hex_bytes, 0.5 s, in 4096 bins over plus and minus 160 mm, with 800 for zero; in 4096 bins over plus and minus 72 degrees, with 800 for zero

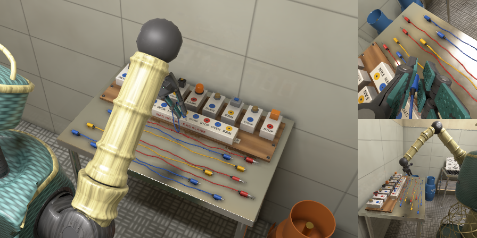R 48 1151 1137, 50 75 -43, -86 49 -15, 12. Base. Camera 2198, 3 72 69, 100 -4 0

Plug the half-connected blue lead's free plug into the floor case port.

47499F4326506B7B68FFF800800800
